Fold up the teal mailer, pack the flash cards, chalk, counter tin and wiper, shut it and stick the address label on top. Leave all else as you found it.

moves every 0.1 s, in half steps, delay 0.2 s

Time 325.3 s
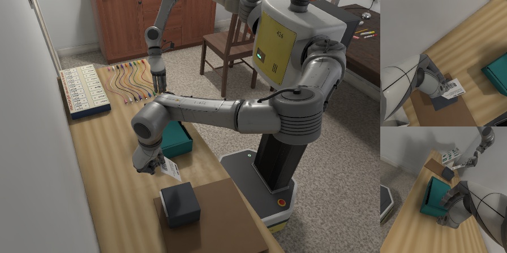C544 R476688511502599487517486402029t515528634i524573636m507573635r489574631e499597608 L483673391549581532577443528000t517458633i518447634m507452568r489453560e563594359

L500500605502496501500t501486495
L498500604500496500500t501486494e456500534
L499500602t501485494i502512495e453496539
L501500603502498501500t501485494
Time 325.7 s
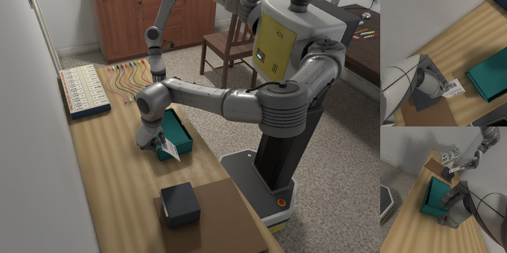C544 R476688511502599487517487402029t515528634i524573636m507573635r489574631e499597608 L482674416548581533576443530000t517458633i519447635m507452568r489453560e554593365

L501500603502496501500t501485494
L501500603t501485494
L500500600500496500500t501485494
L501502599500496500500t501485494e453502555
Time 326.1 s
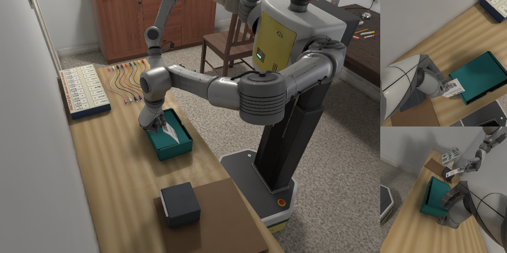C544 R476688511502599487517486402029t515528634i524573636m507573635r489574631e499597608 L481674439547581535576443532000t517458633i518447635m507452568r489453560e545593374

L502506590502496501500t501485494e455506555
L502514578t501485494e460516551
L502524567502498501500t501485494e466522545
L505526554t501485494
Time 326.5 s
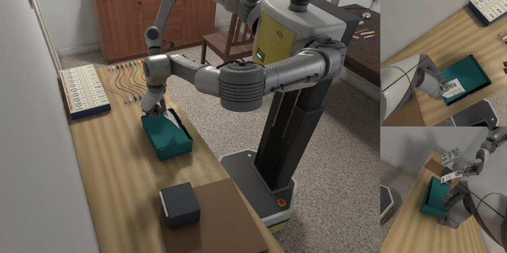C544 R476688511502599487517486402029t515528634i524573636m507573635r489574631e499597608 L481675457546581536575443534000t517458633i518447635m507452568r489453560e537593382

L505516531t501485494
L504506509t501485494
Lt501485494
Lt501485494
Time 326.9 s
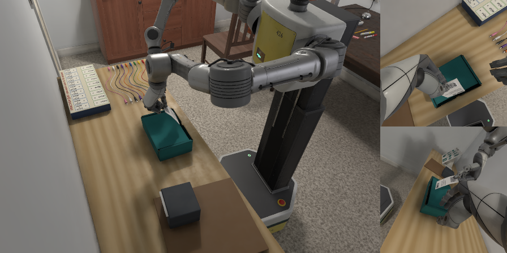C544 R476688511502599487517486402029t515528634i524573636m507573635r489574631e499597608 L480680466546581536575443534000t517458633i518447635m507452568r489453560e532596390

Lt501485494
Lt501485494
Lt501485494
L502496497t501485494
Lt501485494
Lt501485494
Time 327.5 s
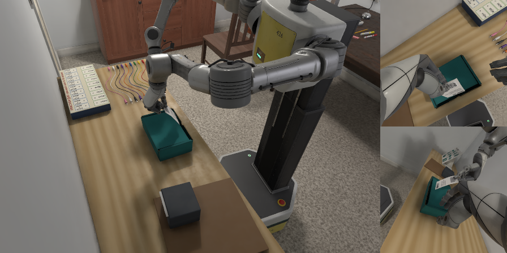C544 R476688511502599487517486402029t515528634i524573636m507573635r489574631e499597608 L481680466546581536575443534000t517458633i518447635m507452568r489453560e532597389

Lt501485494
Lt501485494
R508498486 L502510497t500485494
R516500465503498499500 L498528492500498500500t500485494
R521502450505496499500 L496536491t500485494
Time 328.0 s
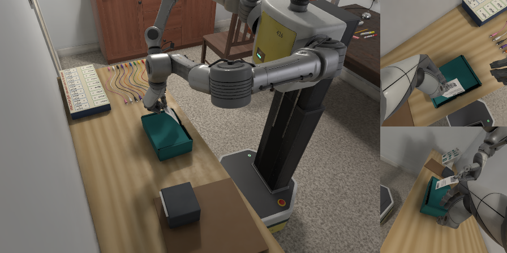C544 R476688511502599487517486402029t515528634i524573636m507573635r489574631e499597608 L480680466546581536575443534000t517458633i518447635m507452568r489453560e532596389

R523502442507496497500 L495532492t500485494
R527502444507496497500 L494528494t500485494
R526500446505496499500 L490524494501500498500t500485494
R525500447505496499500 L485522491t500485494
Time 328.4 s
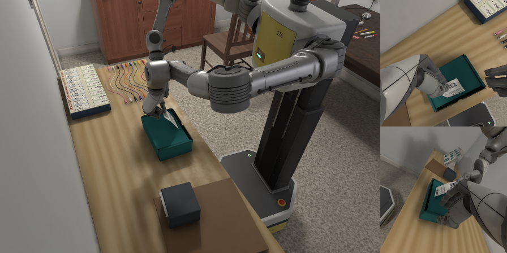C544 R479689502504599490519489402029t515528634i524573636m507573635r489574631e493596600 L479686465546581537574442534000t517458633i518447635m507452568r489453560e531601390

R525502447505496499500 L481522489501500498500t500485494
R524502444505496499500 L481526489502500497500t500484494
R524502444505496499500 L483528490502500497500t500484494
R526502446505496499500 L485528491502500497500t500484494
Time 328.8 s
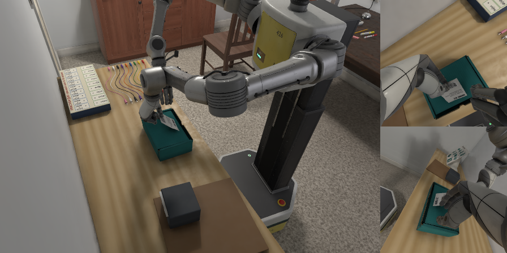C544 R484690491506600494521493403029t515528634i524573636m507573635r489574631e487593587 L476692463547580537573441534000t517458633i518447635m507452568r489453560e530606391

R526502446505498499500 L486528492t500485494e492520516
R526502446505498499500 L488530493501500498500t500485494
R526502446505496499500 L492530493502498497500t500484494
R519500457504496500500 L496524495502498497500t500484494
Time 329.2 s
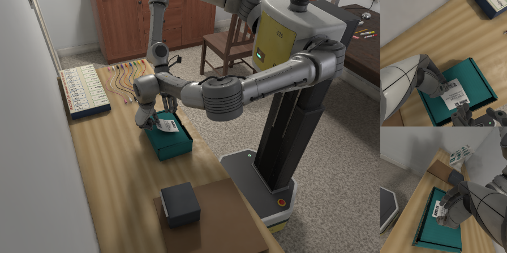C544 R489691479507600499524497403029t515528634i524573636m507573635r489574631e482590573 L472698461550578538571438533000t517458633i518446635m507452568r489453560e529610394

R510498480 L499510497501500498500t500484494
R505498496500500500500 L502500501t500484494
Lt500485494
Lt500485494
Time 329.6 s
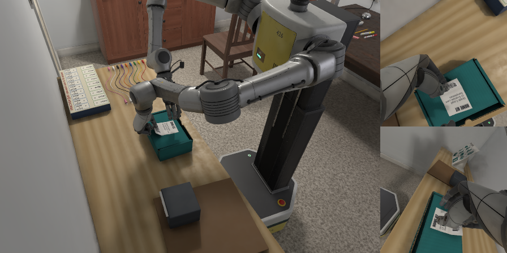C544 R493691471508600503526500403029t515528634i524573636m507573635r489574631e480588561 L470703460552576540569435532000t517458633i518446635m507452568r489453560e528614396

Lt500484494
R501502498 Lt500484494
R491520495 Lt500484494
R483538490 Lt500484494
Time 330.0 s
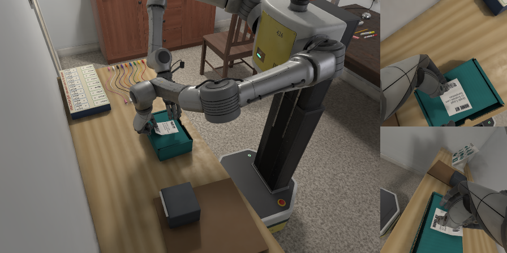C544 R493692471508600502526500403029t515528634i524573636m507573635r489574631e480589562 L470703460552576540570436532000t517458633i518446635m507452568r489453560e528614396

R478548487500502500500 Lt500484494
R478548487 Lt500484494
R486540492 Lt500484494
R495530497 Lt500484494
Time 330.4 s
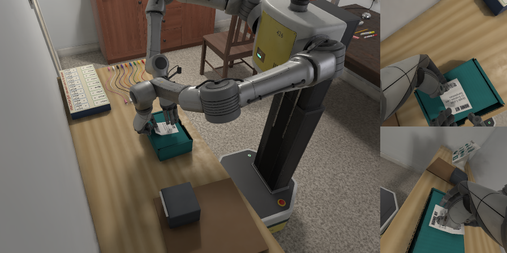C544 R489699469509600502526500403029t515528634i524573636m507573635r489574631e479596559 L470703460552576540570436532000t517458633i518446635m507452568r489453560e528614396

R501524498 Lt500484494
R501520498 Lt500484494
R502512501 Lt500485494
Rr500502500 Lt500485494
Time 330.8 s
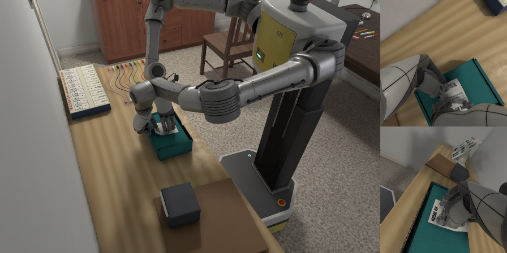C544 R487706468509600502525500403029t515528634i524573636m507573635r489574631e478603558 L470703460552576540570436532000t517457633i518446635m507452568r489453560e528614396

Rm500502501 Lt500485494
Lt500485494
L501496498t500488496i502509497
Rm499502502 L502484497t500496499i501503499
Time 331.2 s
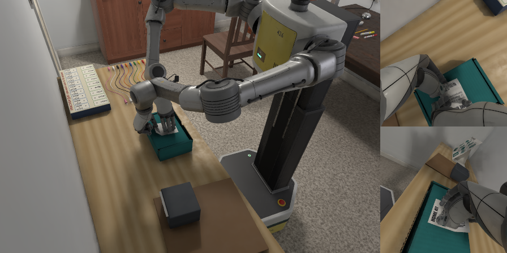C544 R487707468508600502525500403029t515528634i524573636m507573634r489574631e478604558 L470703460552576540570436532000t517457633i518446635m507452568r489453560e528615396

L501472498t500501500i499500500
L498468496i500501499
Rm500502503 L491468495t500503500i500503498
Rm501503503 L488468493i501505498
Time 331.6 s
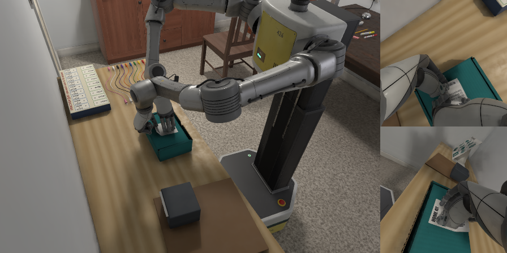C544 R486707468508600502525500403029t515528634i524573636m506573634r489575631e478604558 L471701460552576540569436532000t517457633i517440637m507452568r489453560e528613395

Rr500500501 L485472493t499504500i500504498
L482480491t499507500i500496498m500500502r500501503
Rr499502502 L478482489t498511501i499489498m500503505r500501505
Rr499503502 L473474479t498513501i499484498m500501507r500501506
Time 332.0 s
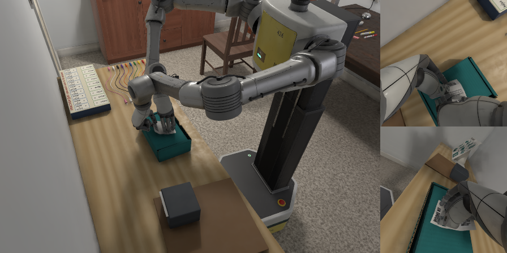C544 R487706468507600501525499403030t515528634i524573636m506574636r489572630e478604558 L469696459552576540569436532000t517461633i517439636m507452568r489453560e528611396

Rr500501501 L473464467t498513501i499483498m500500504r500501506
Rm501505502 L485448456t498510500i500485498m500500503r500501505
Re499508495 L497438451t499505500i500490498m500500505r500502504e513462475
Rr500500499 L505458468t500501500i500495500m500500505
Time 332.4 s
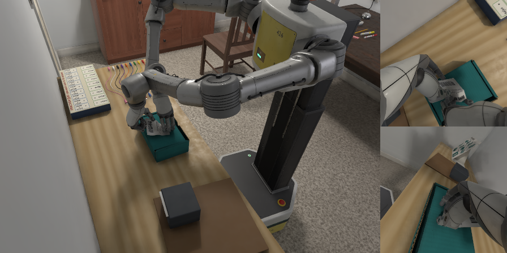C544 R486707468507600501525499403029t515527634i524573636m506572635r488575631e478604558 L465693456552575540569435532020t515474634i516422634m507453574r489455567e528610396

Rr500499499 L506484487i500499501
Li500502502
Rm501505503 Li500503502
Li500504501
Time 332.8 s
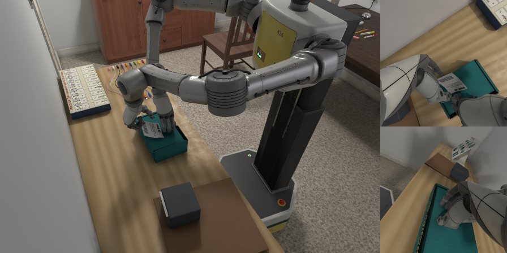C544 R486707468508600501525499403029t515528634i524573636m506573634r489574631e478604558 L464685449552576540570436532029t514478634i516413633m507453579r489457571e530604391

Li500505501
Li500504500
Rm500505503 Li500504500
hold
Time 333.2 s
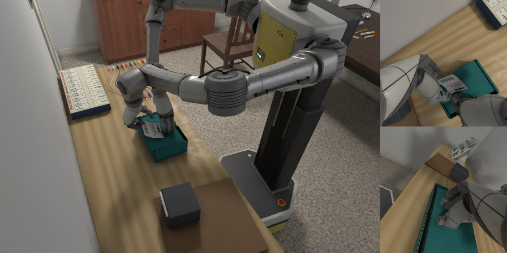C544 R486707468508600501525499403029t515528634i524573636m507573634r489574631e478604558 L464684449552576540570436532027t514478634i516417635m507453580r489457571e530604391

Rm500506504 Li500502500
hold
hold
L502502501t500499500
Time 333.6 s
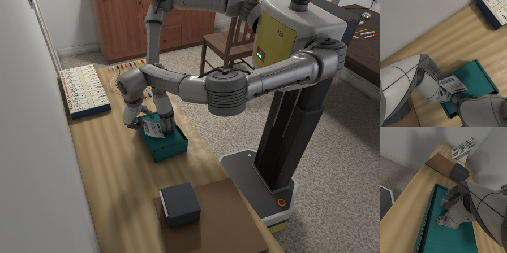C544 R487707468508600501525499403029t515528634i524573636m506573635r489574631e478604558 L464684449552576540570436532025t514478634i516421635m507453580r489457571e530604391

Rm501507503 L502506501t501496500i500499500
L501510498t501495500
L501510498t501495500
L503508499t501496500
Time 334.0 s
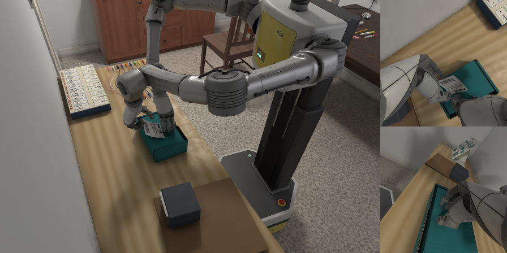C544 R487707468508600501525499403029t515528634i524573636m506573635r489574631e478604558 L464685449552576540570436532023t514476634i516420635m507453580r489457571e530605392

Rm501508503 L502508501t501496500
L502508501t501496500
L503508499t501496500
L503508499t501497500
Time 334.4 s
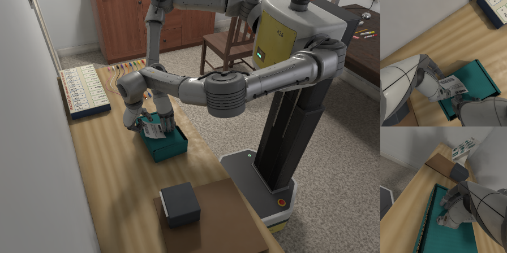C544 R486707468508600501525499403029t515528634i524573636m506573635r489574631e478604558 L464688449552576540570436532018t515470634i516420635m507453580r489457571e530606392

R506508501 L503508499t501497500
Lt501497500
Rm501509504 Lt501497500
Lt500497500
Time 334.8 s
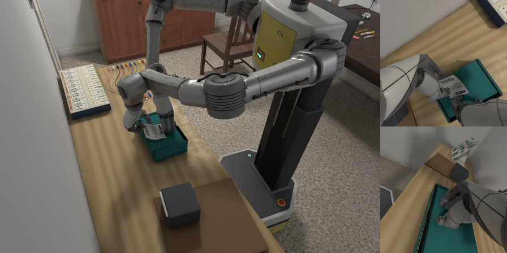C544 R486707468508600501525499403029t515528634i524573636m506573635r489574631e478604558 L464690449552576540570436532014t516466634i516420635m507453580r489457571e530607392

Lt500497500
L501500498t500497500
Lt500497500
Lt500497500
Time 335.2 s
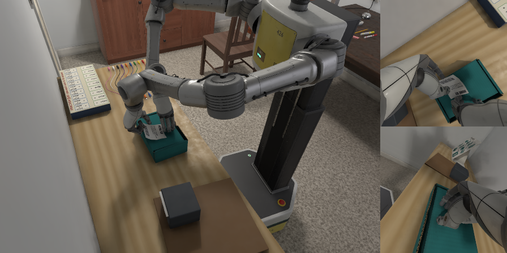C544 R486707468508600501525499403029t515528634i524573636m506573635r489574631e478604558 L464690449552576540570436532010t516463634i516420635m507453580r489457571e530607392

Rm501510504 Lt500497500
Lt500497500
Lt501497500
Lt501497500
Lt500497500
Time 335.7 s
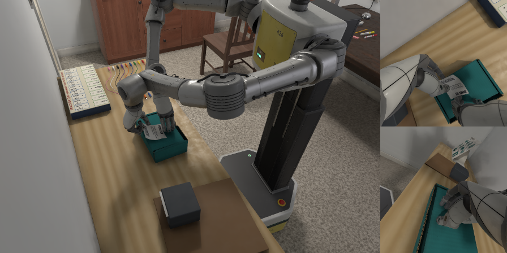C544 R486707468508600501525499403029t515528634i524573636m506573635r489574631e478604558 L464690449552576540570436532005t517458634i516420635m507453580r489457571e530607392

Lt500497500
Lt500499499i500503500
Rm501511504 Lt500496498i501507499m500500498r500500498
Lt500493496i501511498m500500496r500500497
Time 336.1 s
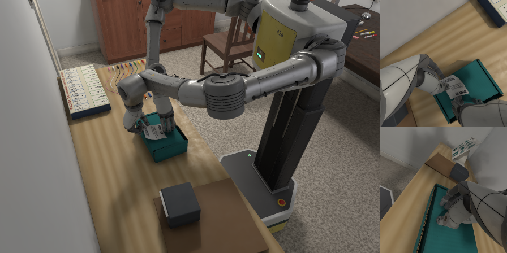C544 R486707468508600501525499403029t515528634i524573636m506573635r489574631e478604558 L464690449552576540570436532001t518454634i516421635m507453580r489457571e530607392

Lt500493497r500500497
Lt500495498i501506499m500500497r500500497
Lt499497500i500503500m500500497r500500497
Lt499498500m500500497r500500497
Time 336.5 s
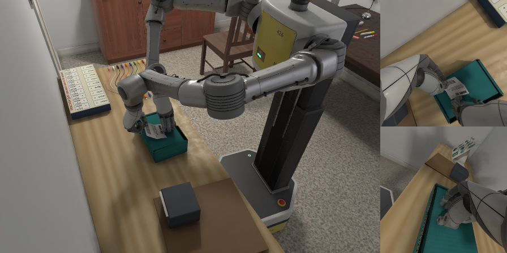C544 R486707468508600501525499403030t515528634i524573636m506573635r489574631e478604558 L464690449552576540570436532000t519447631i518431633m507453575r489457567e530607392

Lt499499500m500500497r500499497
R505492503m501512504 Lt499502502i500498501m500500497r500499497
R503466507 Lt499502501m500499497
R493448524500500500500 L504488500t499500501i500499500r500499499
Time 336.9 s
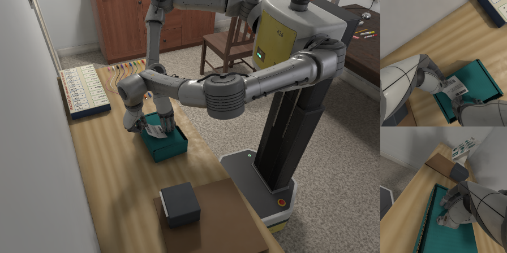C544 R487707468508600501525499403030t515528634i524573636m507574636r489574631e478604558 L464690449552576540570436532000t519447631i517432634m507453572r489456564e530607392

R476448556495502501500m499493498 L508472502t500498499i500502499m500499499r500498499
R467458583492502502500m499490497 L509462505t500497499i500503499m500499499
R459468595489502503500m499491497 L509460505t500496498i500503499r500499499
R458474596489504503500 L509460508t499501500i499499500
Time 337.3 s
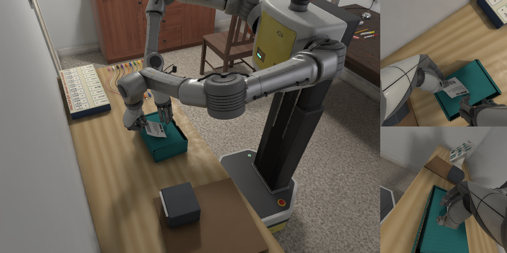C544 R483697476507600499524497403033t515528634i524573636m507580638r489574631e480597566 L464686449552576540570436532000t519447632i517431634m507452569r489454562e530606392

R458476596491504504500m500498499 L513464513499500502500t499501500i500499500
R459474595491502504500 L519474519498498503500t499500501e502478501
R458472594491502504500 L523486523498498503500t499499500i500501500e501484503
R467478574492502502500 L525494529497498505500t499501501i499499501m500501501r500501501e501490503
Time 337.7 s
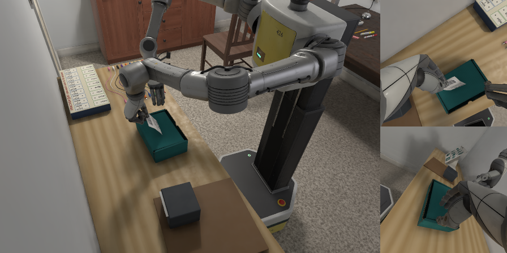C544 R472691499504599490522489403030t515527634i524573636m506574635r489574631e490598595 L467678452550577539570437533000t519447632i517431634m507451569r489454561e531599390

R486488536497502501500 L525498532497498505500m500501502r500501502e501494503
L526502530499496506500t499501500m500501503e497496505
L525502529499496506500t500498500i501502500m500500502
L521502524t500497499i501503499m500499500
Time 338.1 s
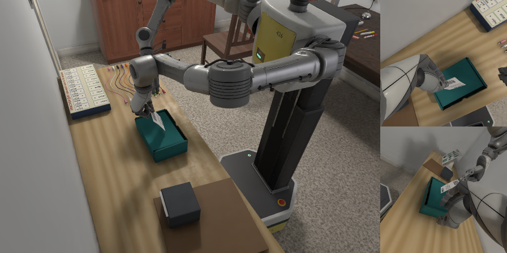C544 R468688508503599486521486403030t515528634i524573636m506574635r489574631e495599603 L471678459546580538572441536000t519448633i516430635m507453571r489455563e532597390

L513500513499500502500t500496499i501504499m500499498r500499499
L505498503t500499499i500502499r500499498
Lt499500500i499500500r500500499
Lt499500500m500500501
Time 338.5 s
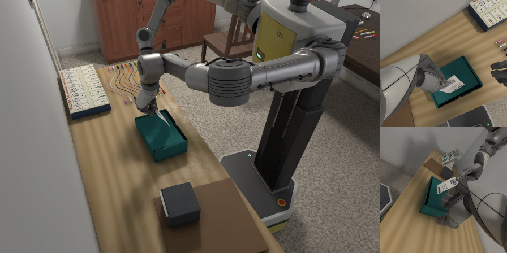C544 R468688508503599486521486403030t515528634i524573636m506574635r489574631e495598603 L474678463544581538573443537000t519446632i517432634m507452570r489454562e531596391

Lt499499500r500501501
Li500501500
R504498498 Li501502500
Lt500499500
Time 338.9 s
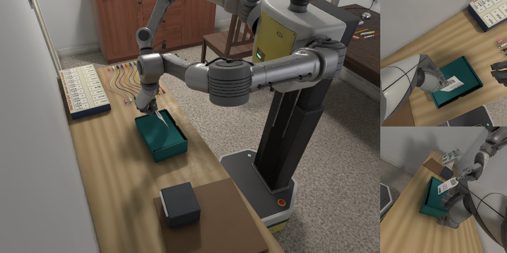C544 R468688508503599487521486403030t515528634i524573636m506574635r489574631e495598603 L473678462544581538573443537000t519446633i516431634m507452570r489455562e531596391

Lt500498499
Lt500497499i500503499m500500499r500499500
Lt500497499r500499499
L504500500t500498499
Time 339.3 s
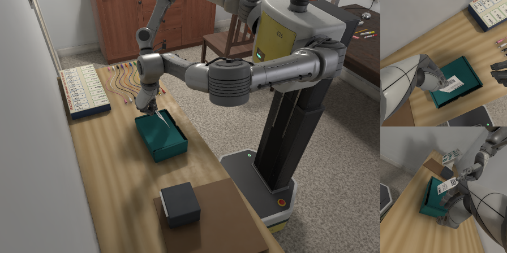C544 R468688508503599487521486403030t515528634i524573636m506574635r489574631e495598603 L473678462544581538573443537000t519446633i517432635m507452570r489455562e531596391

L509504505495504497500t500497499m500500499
L514508508487508494500t500497499
L514510511485510493500t500497499i501503499r500500499
L515508514485510493500t500497499m500500499
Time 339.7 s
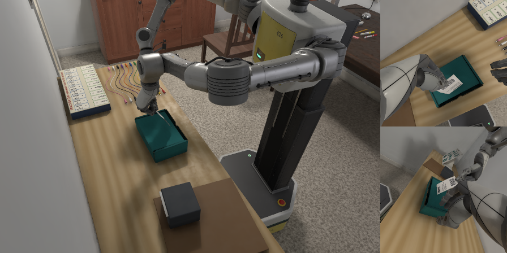C544 R468688508503599487521486403030t515528634i524573636m506574635r489574631e495598603 L474679463546581535573442537000t519446633i517432634m507452569r489454562e531596392

L510504506t500497499i501504499
L507502500497502498500t500496499i500504499
Lt500496499
Lt500496499i500505499
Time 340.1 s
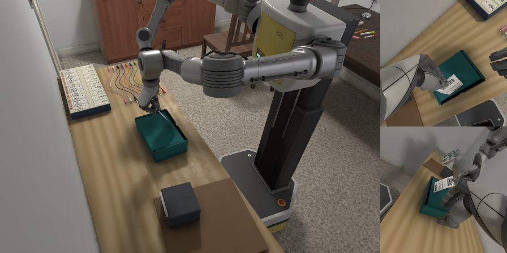C544 R468688508503599486521486403030t515528634i524573636m506574635r489574631e495598603 L476681465551582526573443538000t519445633i517432634m507452568r489454561e528595398

L501498498502502501500t500496498
L499500497510508506500t500495498i501506499
L499502495520512510500t500495498
L498510492518510509500t500494498i501507498
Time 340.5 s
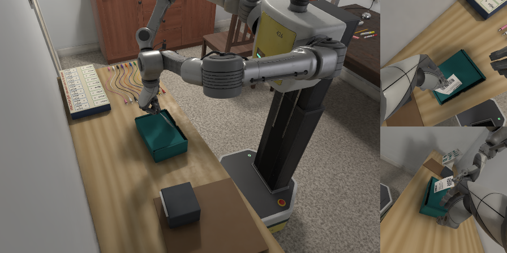C544 R468688508503599486521486403030t515528634i524573636m506574635r489574631e495598603 L476681465551582526574443535000t519445633i517432634m507452568r489454561e528596396

L495514492511506504500t500494498
L490518494506502501500t500493498i501507498
L485518493504500498500t500493497
L485518491502498497500t500493497
